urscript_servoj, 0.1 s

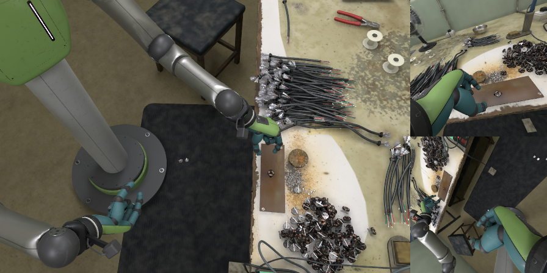R joints 53 21 -38 74 86 -93 87, 565 -25 251, -49 85 -21, 38 -1 -93, 20, tips 15 23 124, 15 71 125, 6 44 74, -10 41 66, -21 39 60. L joints 25 17 -6 79 -5 -67 67, 669 360 69, 31 -18 -93, -57 -82 -3, 21, tips 15 -22 125, 15 -71 126, 6 -44 74, -10 -40 66, -21 -39 59. Camera 877 -27 1031, -35 26 -90, 67 74 -5
servoj([0.9238, 0.3657, -0.6694, 1.2929, 1.5024, -1.6267, 1.5123]) # right
rq_move(203) # right
set_thumb([0.015, 0.023, 0.124]) # right
set_index([0.015, 0.071, 0.125]) # right
set_middle([0.006, 0.044, 0.074]) # right
set_ring([-0.010, 0.041, 0.066]) # right
set_little([-0.021, 0.039, 0.060]) # right
servoj([0.4425, 0.3023, -0.1100, 1.3801, -0.0934, -1.1611, 1.1675]) # left
rq_move(200) # left
set_thumb([0.015, -0.022, 0.125]) # left
set_index([0.015, -0.071, 0.126]) # left
set_middle([0.006, -0.044, 0.074]) # left
set_ring([-0.010, -0.040, 0.066]) # left
set_little([-0.021, -0.039, 0.059]) # left

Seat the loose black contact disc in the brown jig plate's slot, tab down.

servoj([0.3697, 0.3478, -0.0665, 1.5232, -0.0421, -1.2311, 1.1334]) # left
rq_move(202) # left
set_thumb([0.014, -0.022, 0.125]) # left
set_index([0.015, -0.072, 0.126]) # left
set_little([-0.021, -0.040, 0.059]) # left
